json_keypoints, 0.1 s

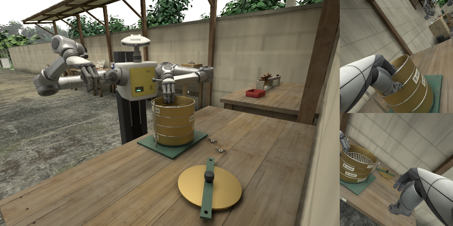R 542 -490 285, 24 6 -97, 94 24 25, 48, tips 13 19 134, 25 83 135, 6 83 135, -12 83 131. L 606 -144 178, 41 -28 -87, -72 48 -50, 1, tips 17 -41 134, 25 -61 135, 7 -56 135, -12 -57 132. Base. Camera 1340 -701 424, -75 58 -32, 62 78 -2
{"right": {"points": [513.3, -497.5, 401.6, 510.1, -498.0, 277.0, 573.5, -481.9, 293.6], "thumb": [13.4, 18.9, 134.0], "index": [24.8, 82.6, 135.4], "middle": [6.3, 82.7, 135.4], "ring": [-11.5, 83.0, 131.4]}, "left": {"points": [556.1, -110.7, 282.1, 597.9, -138.7, 172.7, 613.2, -149.0, 183.2], "thumb": [17.1, -41.3, 133.5], "index": [24.8, -61.3, 134.9], "middle": [6.8, -56.0, 134.9], "ring": [-11.9, -56.8, 131.5]}, "base": [0.0, 0.0, 0.000]}

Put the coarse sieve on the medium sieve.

{"right": {"points": [513.4, -497.5, 401.6, 510.1, -498.0, 276.9, 573.7, -481.9, 293.6], "thumb": [13.7, 18.7, 134.0], "index": [24.7, 82.7, 135.4], "middle": [6.3, 82.8, 135.3], "ring": [-11.6, 83.7, 131.4]}, "left": {"points": [554.8, -110.5, 281.5, 597.6, -138.8, 172.4, 613.2, -149.3, 183.4], "thumb": [17.2, -41.0, 133.2], "index": [24.5, -60.9, 134.5], "middle": [6.6, -56.4, 134.7], "ring": [-11.8, -57.3, 131.3]}, "base": [0.2, -0.1, 0.000]}
